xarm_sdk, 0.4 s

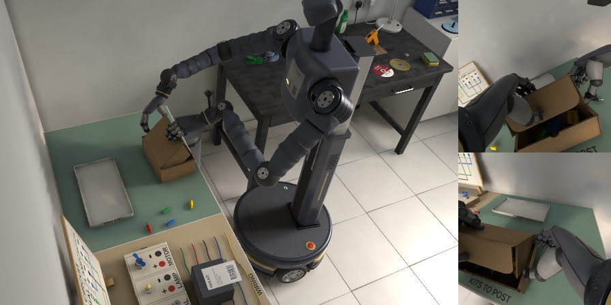R 630 -121 93, -14 56 -82, 98 21 -3, 60, tips 15 9 124, 21 84 125, 4 84 125, -13 85 122, -28 87 109. L 571 -17 150, 47 -14 -87, -88 -21 -43, 42, tips 16 -21 124, 21 -78 125, 4 -79 125, -12 -80 122, -27 -79 109. Base. Camera 767 1248 1366, -22 -66 -71, -97 24 8
right.set_servo_cartesian([630.1, -121.0, 92.7, -177.9, -35.1, 100.8])
right.set_gripper_position(527)
right.move_thumb(15.4, 9.5, 124.2)
right.move_index(20.9, 84.1, 125.4)
right.move_middle(4.4, 83.9, 125.2)
right.move_ring(-12.6, 84.7, 121.5)
right.move_little(-27.6, 86.7, 108.8)
left.set_servo_cartesian([571.0, -16.5, 150.0, -153.6, -12.7, -82.7])
left.set_gripper_position(375)
left.move_thumb(15.9, -21.2, 123.7)
left.move_index(20.8, -77.5, 124.8)
left.move_middle(4.3, -79.5, 124.5)
left.move_ring(-12.2, -80.0, 121.7)
left.move_little(-27.0, -79.2, 109.1)
base.move(0.0, 0.0, 0.0)

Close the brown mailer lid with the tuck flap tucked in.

right.set_servo_cartesian([629.6, -120.5, 82.3, -177.2, -34.8, 100.2])
right.set_gripper_position(541)
right.move_thumb(12.9, 9.8, 124.7)
right.move_index(19.2, 86.6, 125.4)
right.move_middle(4.4, 84.1, 125.2)
right.move_ring(-12.7, 84.6, 121.4)
right.move_little(-27.3, 86.5, 109.2)
left.set_servo_cartesian([566.0, -18.2, 115.3, -152.7, -12.3, -82.5])
left.set_gripper_position(413)
left.move_thumb(15.6, -17.8, 124.1)
left.move_index(20.9, -79.6, 124.8)
left.move_middle(4.3, -81.6, 124.7)
left.move_ring(-12.2, -82.1, 121.7)
left.move_little(-26.7, -81.0, 109.0)
